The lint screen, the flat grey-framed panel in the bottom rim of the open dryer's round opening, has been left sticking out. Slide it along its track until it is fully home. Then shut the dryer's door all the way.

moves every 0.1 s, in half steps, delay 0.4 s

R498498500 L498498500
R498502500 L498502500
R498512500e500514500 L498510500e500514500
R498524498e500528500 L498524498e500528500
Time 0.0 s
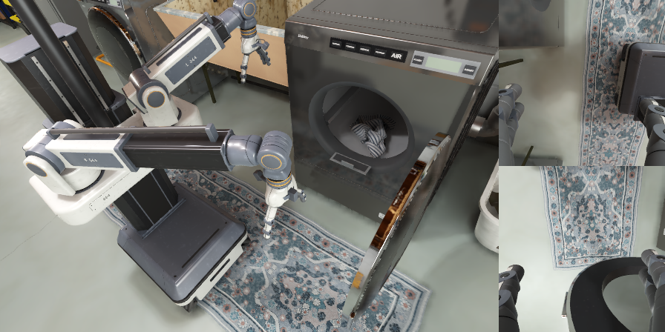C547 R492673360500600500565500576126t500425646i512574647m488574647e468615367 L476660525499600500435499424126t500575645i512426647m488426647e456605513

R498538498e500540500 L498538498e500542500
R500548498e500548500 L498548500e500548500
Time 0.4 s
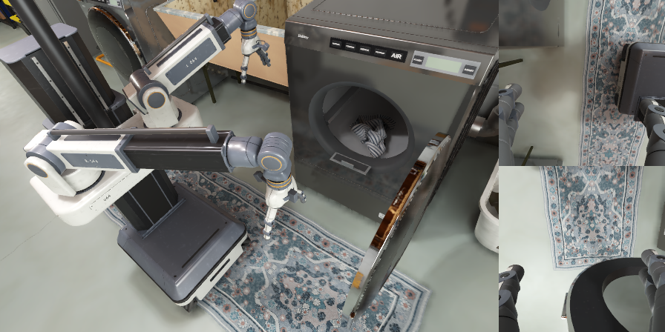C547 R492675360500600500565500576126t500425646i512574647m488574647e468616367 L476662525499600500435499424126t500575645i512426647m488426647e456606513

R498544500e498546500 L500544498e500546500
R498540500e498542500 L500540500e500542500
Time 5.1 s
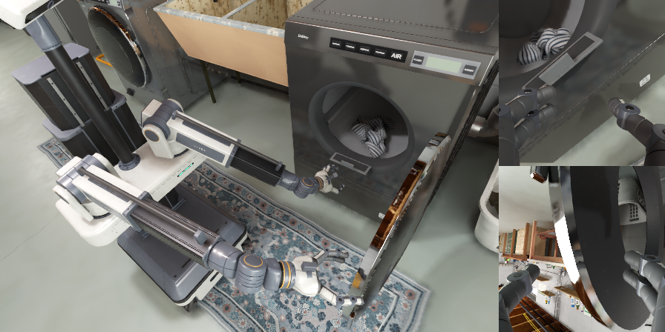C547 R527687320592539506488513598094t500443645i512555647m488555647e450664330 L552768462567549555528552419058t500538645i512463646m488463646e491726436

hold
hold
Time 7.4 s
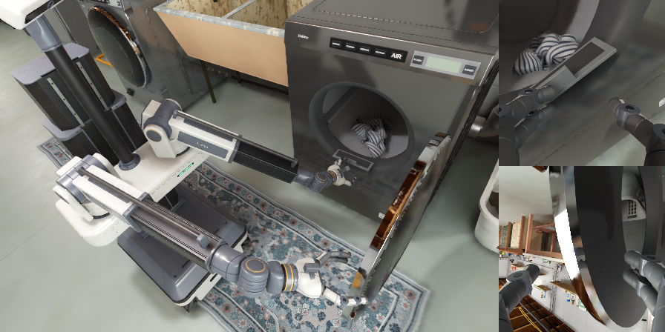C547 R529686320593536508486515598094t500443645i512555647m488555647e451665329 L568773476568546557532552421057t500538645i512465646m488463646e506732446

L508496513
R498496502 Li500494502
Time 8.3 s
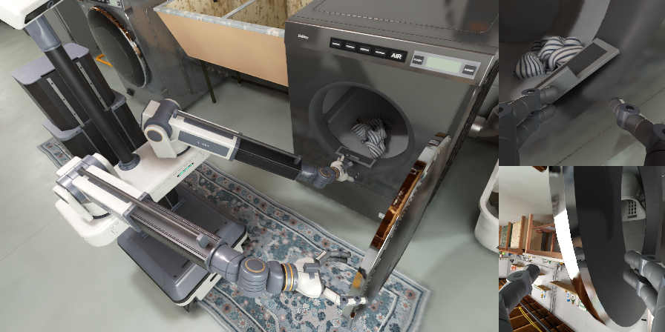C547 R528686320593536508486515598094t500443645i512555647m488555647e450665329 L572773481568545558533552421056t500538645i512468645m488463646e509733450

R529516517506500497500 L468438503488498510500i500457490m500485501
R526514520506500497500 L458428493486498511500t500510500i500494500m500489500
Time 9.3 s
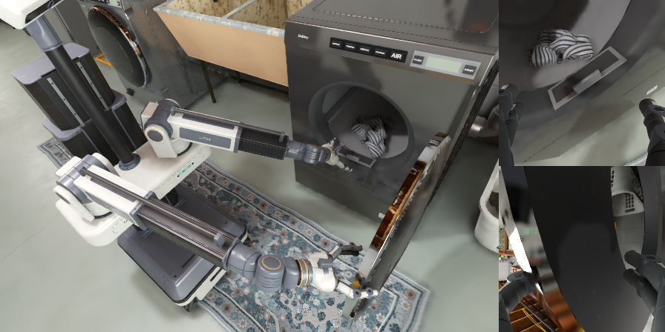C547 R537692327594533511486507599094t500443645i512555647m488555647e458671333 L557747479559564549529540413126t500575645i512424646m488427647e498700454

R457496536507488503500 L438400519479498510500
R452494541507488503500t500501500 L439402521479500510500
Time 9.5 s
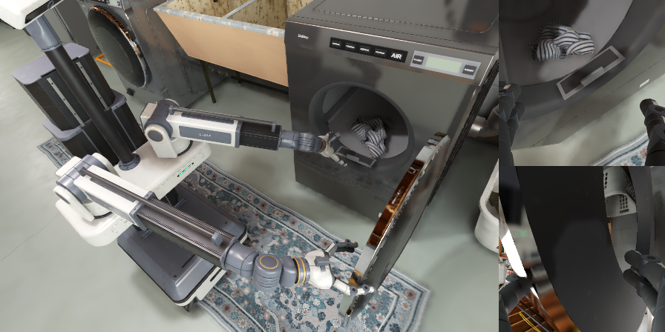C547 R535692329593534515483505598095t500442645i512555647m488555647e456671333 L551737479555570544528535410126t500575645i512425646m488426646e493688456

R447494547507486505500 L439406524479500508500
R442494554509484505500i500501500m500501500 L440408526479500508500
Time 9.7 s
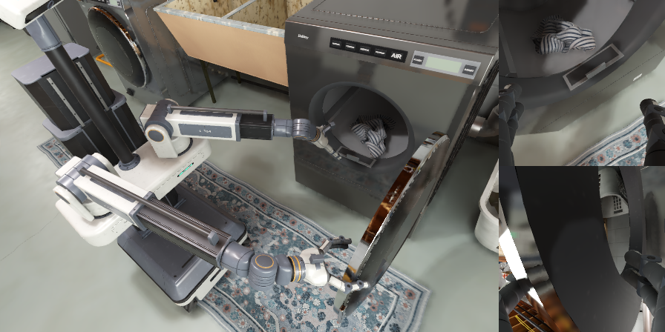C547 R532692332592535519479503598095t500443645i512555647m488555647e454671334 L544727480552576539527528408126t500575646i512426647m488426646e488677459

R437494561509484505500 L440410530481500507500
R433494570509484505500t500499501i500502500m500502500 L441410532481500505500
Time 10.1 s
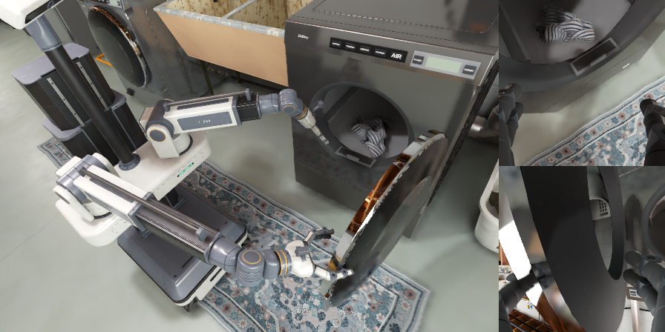C547 R522692341589536528471498596095t500443645i512555647m488555647e446670337 L532708483547584527526516405126t500575646i512426647m488426647e479658468

R431494595509482505500t500497500i500503500 L438420543480502503500
R435496596509482505500t500496500i500504500m500504500 L439422545482502501500
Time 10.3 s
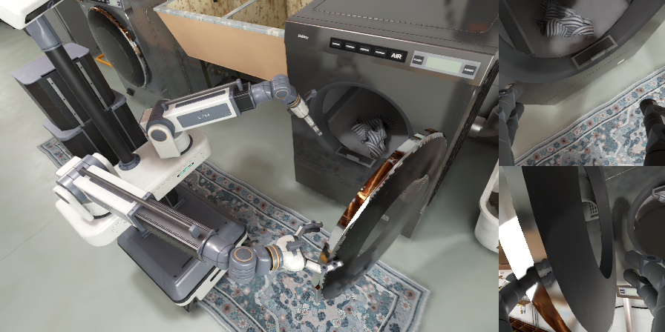C547 R516692347587537534466494594095t500443645i512556647m488556647e442669339 L526699486545587521525510404126t500575646i512426647m488426647e474650473

R439496597509482505500t500497500 L439426547482502501500
R444496599507484505500t500497500i500504500m500504500 L437428549482502499500
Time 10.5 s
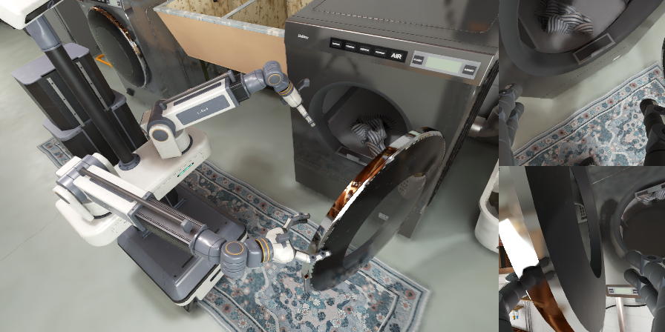C547 R509692355584537540461491592098t500442646i512556647m488556647e436669343 L520690489543589514525503403126t500575646i512426647m488426647e469642479

R446496602507486503500t500497500 L438432551482502499500
R451496606508486501500t500496499i500504499m500504499 L438436553483502497500
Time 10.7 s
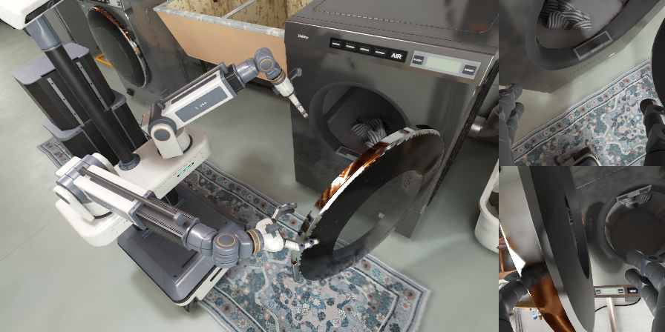C547 R502691365581537546455487589101t500440646i512558647m488558647e431668349 L513682493542590508525497403126t500575646i512426647m488426647e464635485

R455496607508486501500t500496499 L440440553483502497500
R459496608506486501500t500496500i500504500m500504500 L442446552485502496500
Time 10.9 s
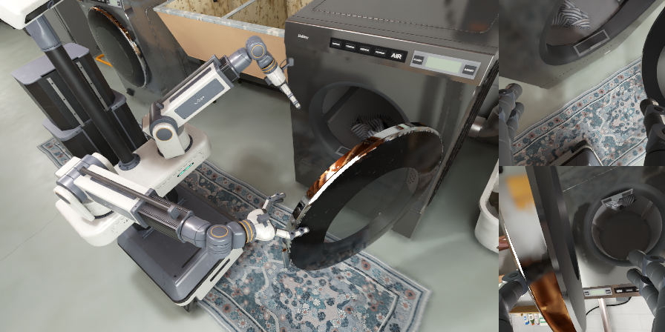C547 R495691375577537552450484585106t500437646i512560647m488560647e426668355 L507675498542591502524490403126t500575646i512426647m488426647e459630491

R466496609506488501500t500496500 L447454547487502496500
R470498611508488501500i500503500m500503500 L452460543489502496500
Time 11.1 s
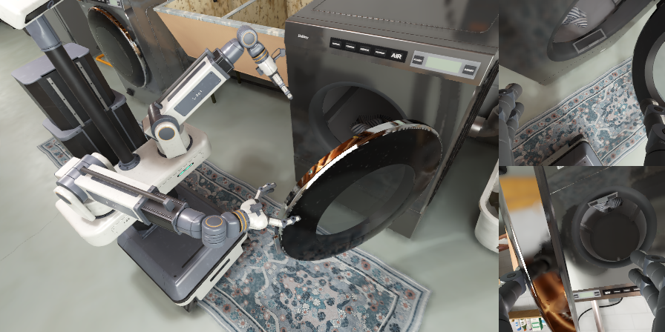C547 R490691385574537556447482583110t500435645i512562647m488562647e422668362 L501668503543590495523484404126t500575646i512426647m488426647e454624498

R475498614508488499500t500498500i500502500m500502500 L460466537491500495500
R479498613508490499500t500498500i500503500m500504500 L467474530491500497500
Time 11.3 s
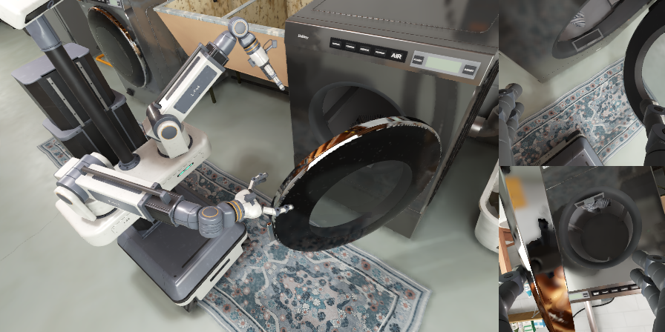C547 R485691396571535560443479579115t500432645i512564646m488564646e419669369 L495662508544589490522478405126t500575646i512426647m488426647e449620505

R483498614508490499500t500500501i500503500 L477482520494500499500
R487498616508490499500t500500501i500503500m500504500 L486488513
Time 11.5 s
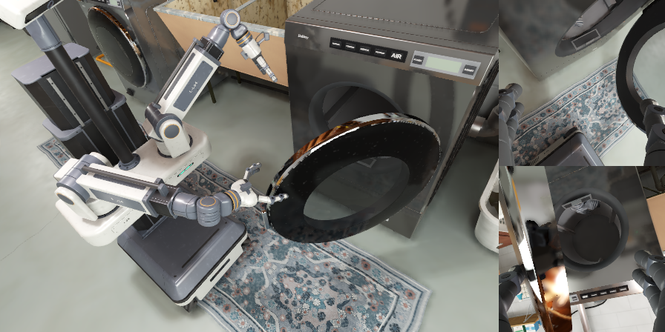C547 R482691407569534564440477577120t500429645i512566647m488566647e416669377 L489657513546588485521473406126t500575646i512426647m488426647e444617511

R493498615508492499500i500503500 L493494505500500498500
R497498616508492497500t500500501i500503500m500503500
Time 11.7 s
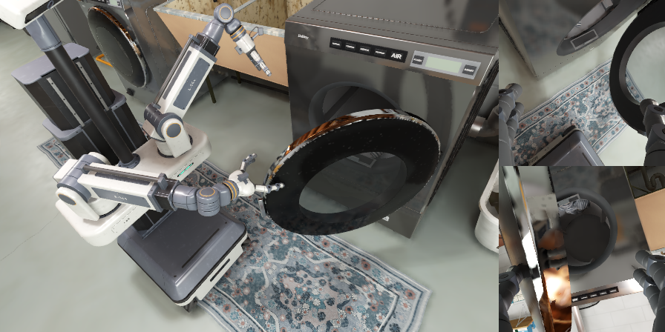C547 R479691419566533567437476574123t500427644i512567647m488567647e414670384 L485653517547586482520469407126t500575646i512426647m488426647e441615515

R503498615508492497500t500499501 L500498500
R507498614508492497500i500501500
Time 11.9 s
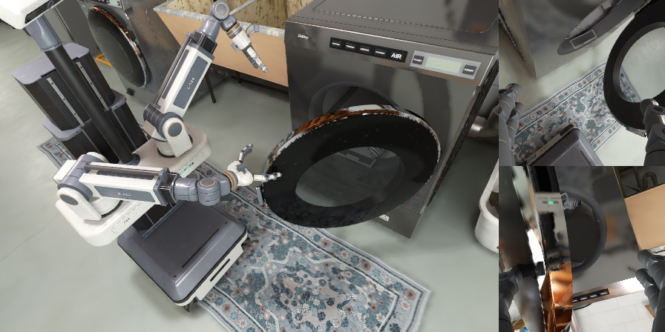C547 R477690431564530570435474571126t500425644i512570647m488570647e413671392 L483652519548585479520467408126t500575646i512426647m488426647e438614518

R513498613508494497500
R519498612508494497500
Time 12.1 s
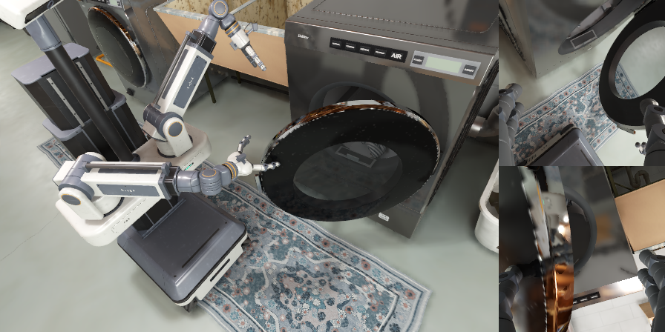C547 R476690443562528573433472568126t500425645i512572646m488572646e413671400 L482651520548585479520466408126t500575646i512426647m488426647e438613519

R527498611508492499500t500501500
R531498610508492499500
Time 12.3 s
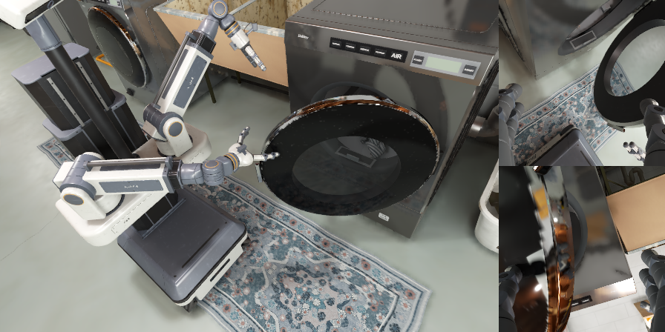C547 R476690455561526575430472566126t500424645i512574646m488574646e414673408 L482651520548585479520466408126t500575646i512426647m488426647e437614519

R536500607508492497500t500502500
R538498603508494497500
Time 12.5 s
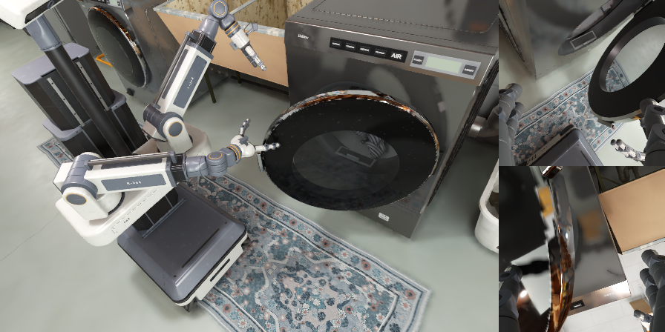C547 R478690466559523577429471564126t500424645i512574646m488574646e416674416 L482651520548585479520466408126t500575646i512426647m488426647e438614519

R540498591508494499500
R538496581506494499500
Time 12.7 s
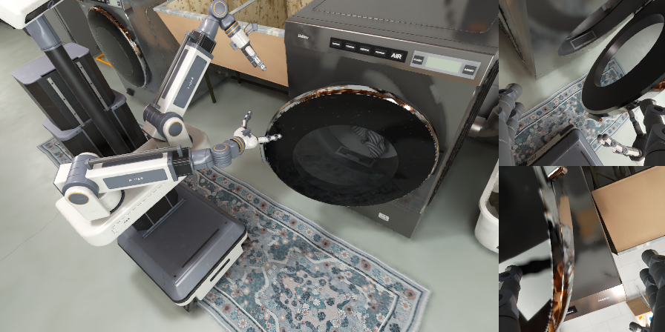C547 R480690478558521579427470561126t500424645i512574646m488574646e420675425 L482651520548585479520466408126t500575646i512426647m488426647e438614519

R536496569506494499500t500499500
R533496561504494499500
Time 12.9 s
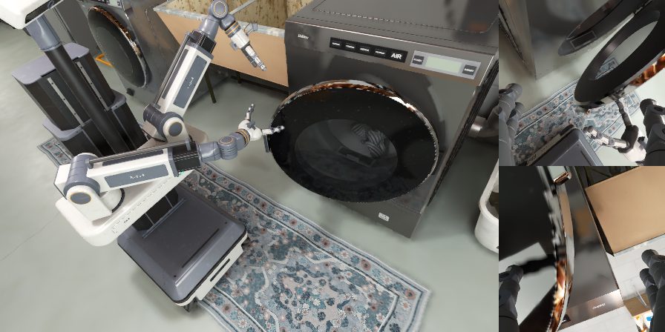C547 R484690489556518581425469559126t500425645i512574646m488574646e425676433 L482651520548585479520466408126t500575646i512426647m488426647e438614519

R531498552504496499500
R530496544504496499500
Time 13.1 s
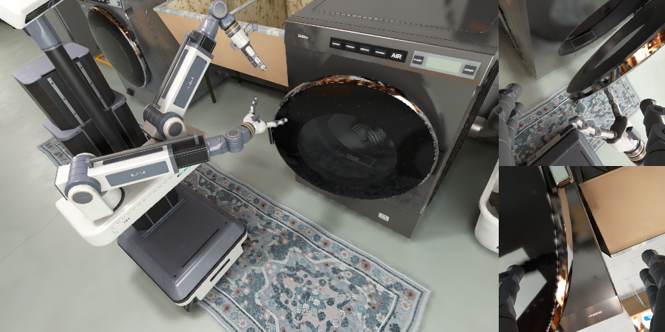C547 R488690499554516583424468556126t500426645i512574646m488574646e431678441 L482651520548585479520466408126t500575646i512426647m488426647e438614519

R525496538504496501500
R522496535
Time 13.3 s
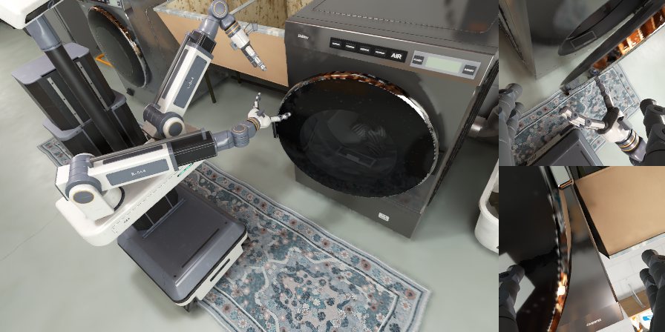C547 R492690507553514584423467554126t500425645i512574646m488574646e436679446 L482651520548585479520466408126t500575646i512426647m488426647e438614519

R521496529502496500500
R520496525502496500500
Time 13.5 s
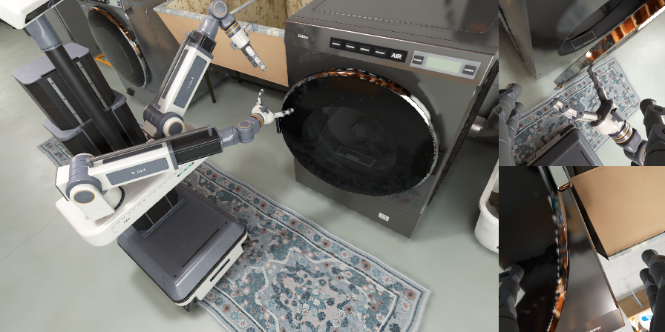C547 R495690512551513585422466552126t500425645i512574646m488574646e441679451 L482651520548585479520466408126t500575646i512426647m488426647e438614519

R518496523
R518498525502498500500
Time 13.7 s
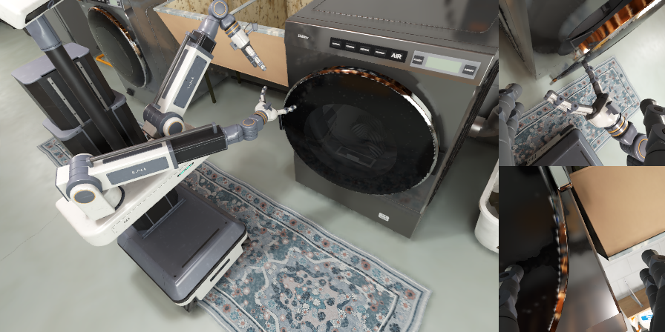C547 R498690517550512586421465551126t500425645i512574646m488574646e444680454 L482651520548585479520466408126t500575646i512426647m488426647e438614519

R520498525502496500500
R520498525502496500500t500501500
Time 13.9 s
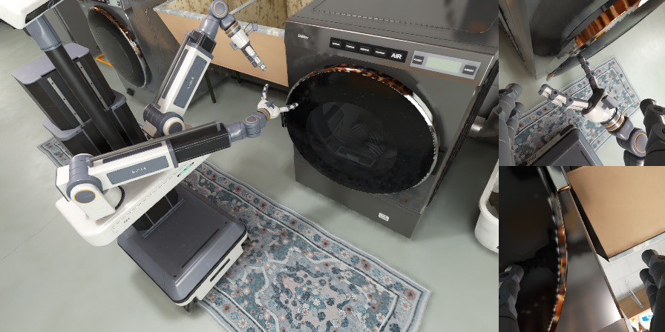C547 R500690520549512586421465550126t500424645i512574646m488574646e447680457 L482651520548585479520466408126t500575646i512426647m488426647e438614519

R520498525
R517498519
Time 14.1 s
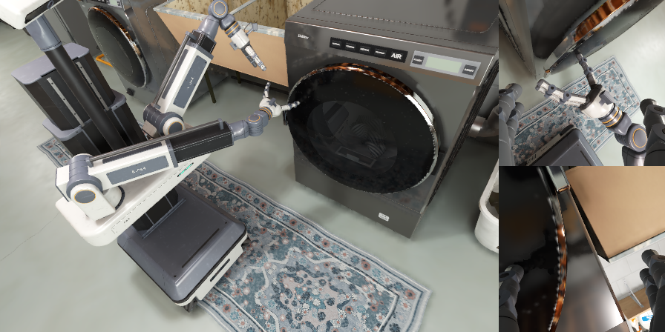C547 R502690522548512587421464549126t500425645i512574646m488574646e449680459 L482651520548585479520466408126t500575646i512426647m488426647e438614519

R512498512
Rt500502501
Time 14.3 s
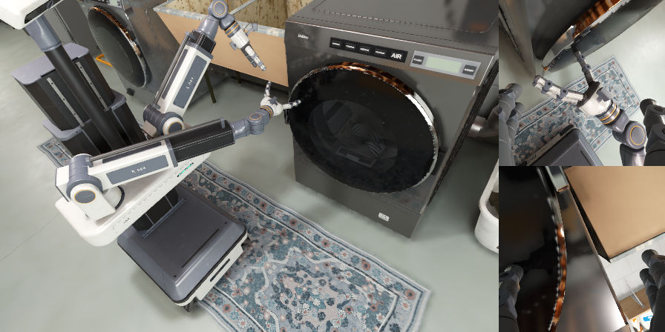C547 R503690524549511587421464549126t500424645i512574646m488574646e451680461 L482651520548585479520466408126t500575646i512426647m488426647e438614519

hold
hold
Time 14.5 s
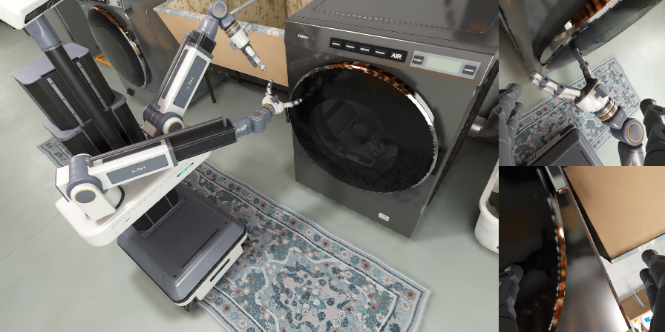C547 R505689526549511586421464549126t500424645i512574646m488574646e452680463 L482651520548585479520466408126t500575646i512426647m488426647e438614519

hold
Rt500502502
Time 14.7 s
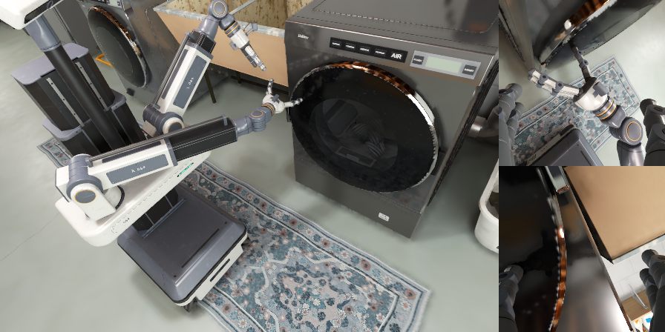C547 R505689527550512586422463550126t500424645i512574646m488574646e452680463 L482651520548585479520466408126t500575646i512426647m488426647e438614519

L502500498
R510500509
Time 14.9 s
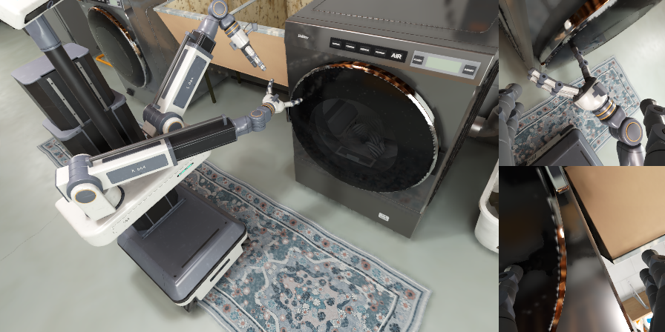C547 R505689527550512586422463551126t500424645i512574646m488574646e452680464 L482651520548585479520466408126t500575646i512426647m488426647e438614519

hold
Rt500502501
hold
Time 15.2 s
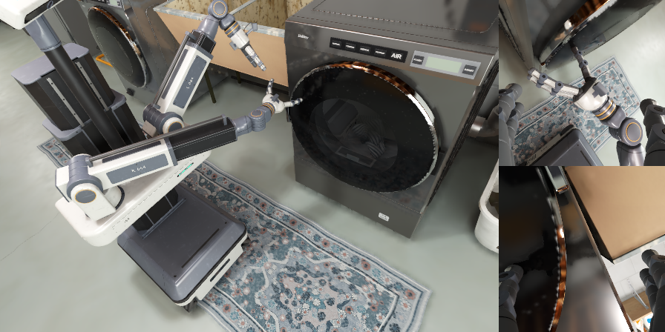C547 R505689527550512586422463551126t500424645i512574646m488574646e452680464 L482651520548585479520466408126t500575646i512426647m488426647e438614519

R509500507t500503500
R504500501
R497500492
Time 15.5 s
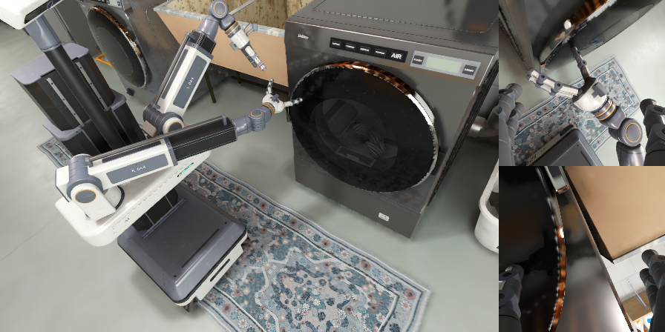C547 R505689527550512586422463551126t500424646i512574646m488574646e452680464 L482651520548585479520466408126t500575646i512426647m488426647e438614519

R482498477502494498500
R468498457500498498500t500501500
R453498435498502498500t500498500
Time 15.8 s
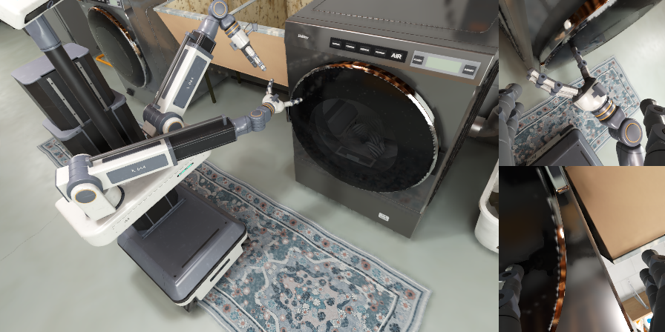C547 R505689527550512586422464551126t500425646i512574646m488574646e452680464 L482651520548585479520466408126t500575646i512426647m488426647e438614519

R447498426496504499500 L498498498
R451498427494506499500
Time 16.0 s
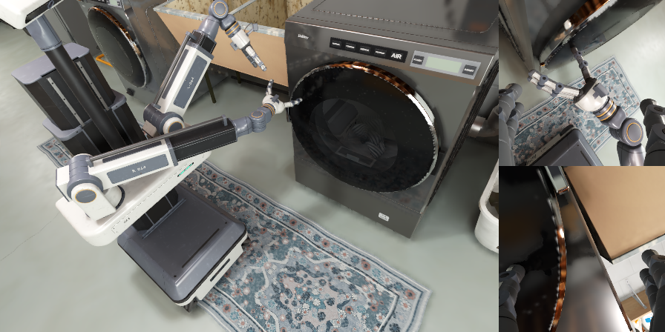C547 R505690526549511587421464549126t500427646i512574646m488574646e452680463 L482652520548585479520466408126t500575646i512426647m488426647e438614519

R461498440
R473498458498502500500
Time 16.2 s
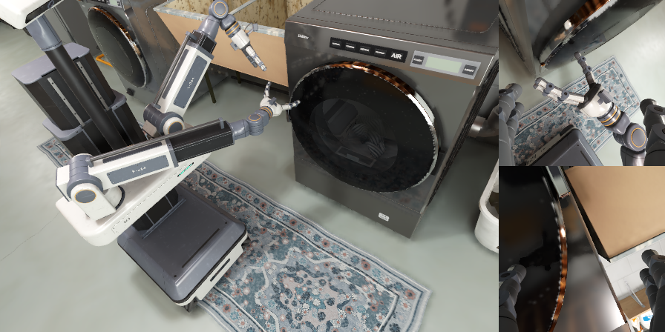C547 R501690521549512586421464550126t500427646i512574646m488574646e449680459 L482651520548585479520466408126t500575646i512426647m488426647e438614519

R483498472498502500500
R492498487
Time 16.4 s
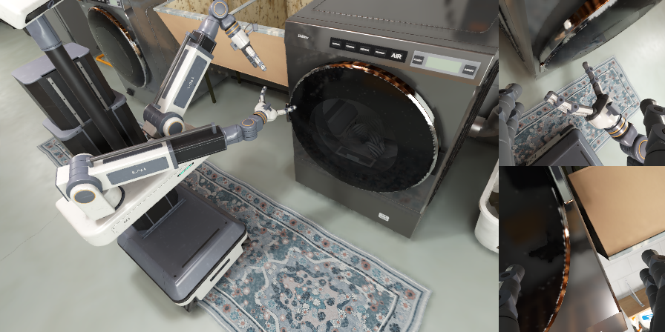C547 R496690513551513585422466552126t500425646i512574646m488574646e443680453 L482652520548585479520466408126t500575646i512426647m488426647e438614519

hold
hold
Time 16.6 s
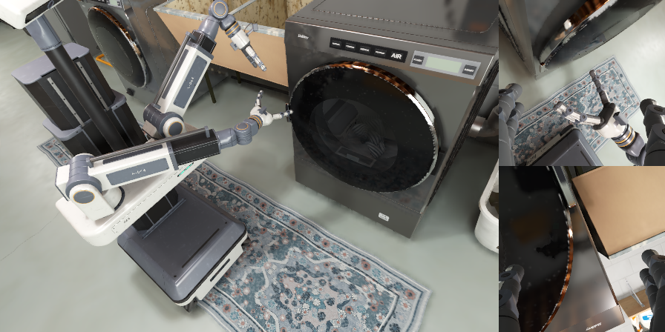C547 R492690507552514584423466553126t500425646i512574646m488574646e438679448 L482652520548585479520466408126t500575646i512426647m488426647e438614519

hold
hold
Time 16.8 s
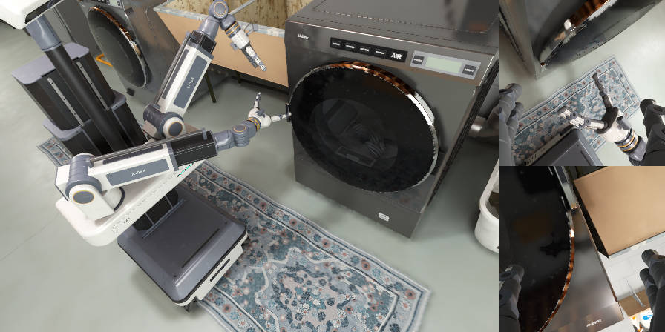C547 R491690505553515584423467554126t500425646i512574646m488574646e435679446 L482652520548585479520466408126t500575646i512426647m488426647e438614519

R498496498
R499496496
hold
R500498498
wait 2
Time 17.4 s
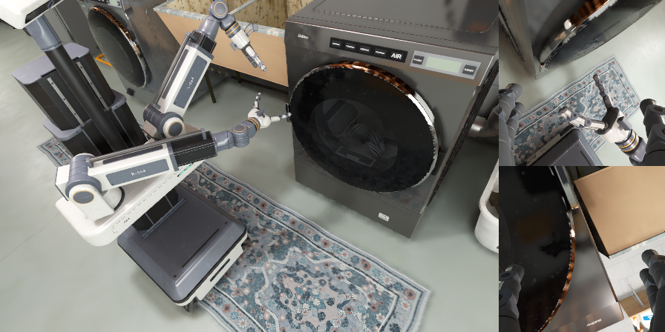C547 R491690505553515584423467554126t500425646i512574646m488574646e435678445 L482652520548585479520466408126t500575646i512426647m488426647e438614519

hold
hold
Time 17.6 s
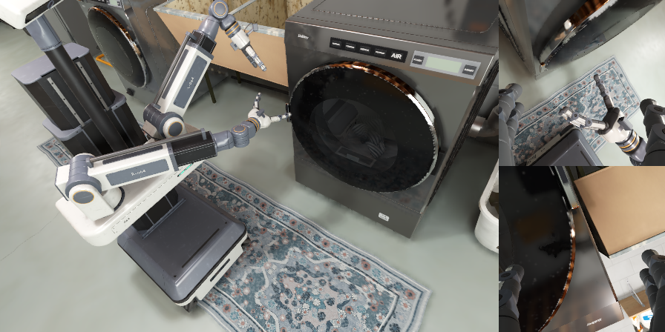C547 R491690505553515584423467554126t500425646i512574646m488574646e435678445 L482652520548585479520466408126t500575646i512426647m488426647e438614519

hold
hold
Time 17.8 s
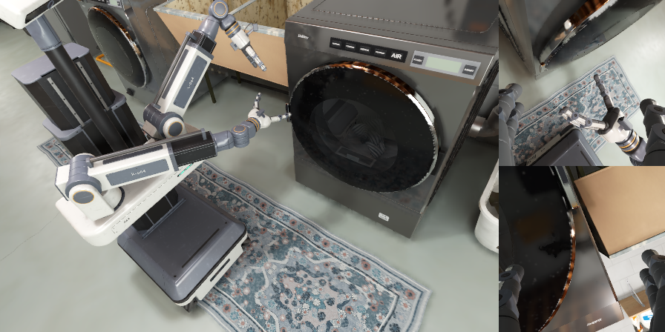C547 R491690505553515584423467554126t500425646i512574646m488574646e435678445 L482652520548585479520466408126t500575646i512426647m488426647e438614519

hold
hold
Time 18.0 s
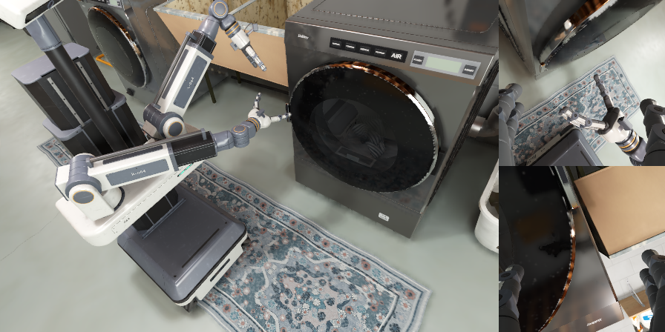C547 R491690505553515584423467554126t500425646i512574646m488574646e435678445 L482652520548585479520466408126t500575646i512426647m488426647e438614519

hold
hold
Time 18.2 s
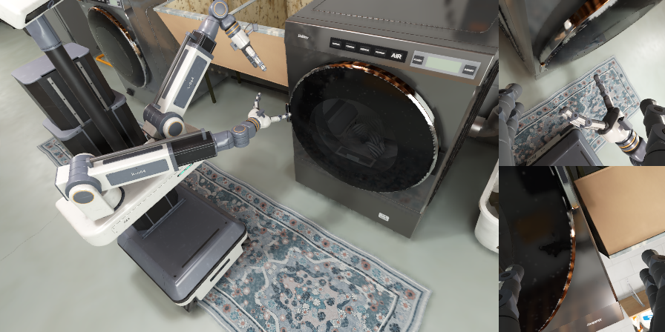C547 R491690505553515584423467554126t500425646i512574646m488574646e435678445 L482652520548585479520466408126t500575646i512426647m488426647e438614519

hold
hold
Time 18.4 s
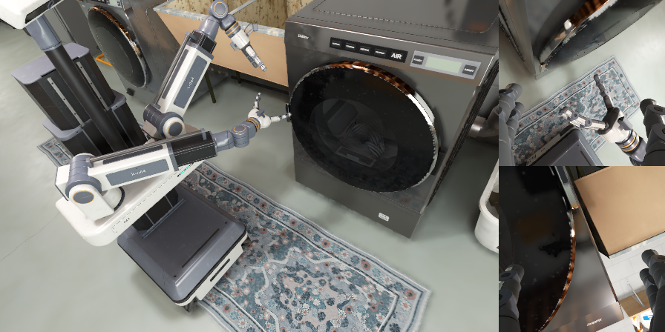C547 R491690505553515584423467554126t500425646i512574646m488574646e435678445 L482652520548585479520466408126t500575646i512426647m488426647e438614519

done
